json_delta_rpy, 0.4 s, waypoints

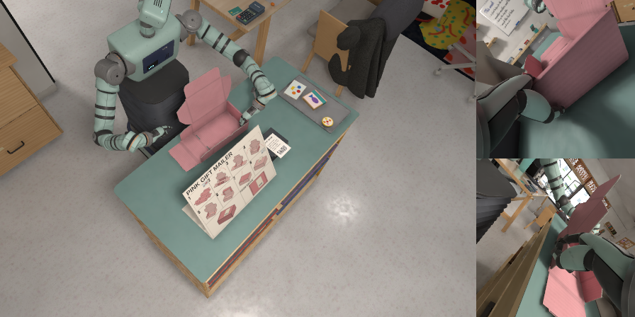R 427 -233 884, 2 31 -95, 5 95 31, 0, tips 27 66 80, 24 93 102, 4 34 54. L 610 117 835, -4 -15 -99, 0 99 -15, 4, tips 13 -36 103, 17 -52 104, 4 -53 103. Base. Camera 1184 -610 2239, -29 36 -89, 71 70 5

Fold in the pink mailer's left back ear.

{"right": {"position": {"x": -0.1, "y": 7.0, "z": -16.1}, "rotation": {"roll": -2.5, "pitch": 0.5, "yaw": 1.2}, "thumb": {"thumb_x": 0.0, "thumb_y": -0.1, "thumb_z": 0.0}, "index": {"index_x": -0.1, "index_y": -0.9, "index_z": 0.0}, "middle": {"middle_x": 0.0, "middle_y": -0.6, "middle_z": 0.3}}, "left": {"position": {"x": 0.1, "y": 0.7, "z": -2.7}, "rotation": {"roll": -0.1, "pitch": 0.3, "yaw": 0.1}, "grip": 0.00, "thumb": {"thumb_x": 5.7, "thumb_y": -23.9, "thumb_z": -13.0}, "index": {"index_x": -0.5, "index_y": 16.1, "index_z": -7.0}, "middle": {"middle_x": 0.0, "middle_y": 6.3, "middle_z": -2.8}}, "base": {"forward": -0.1, "left": 0.0, "turn_left": 0.0}}
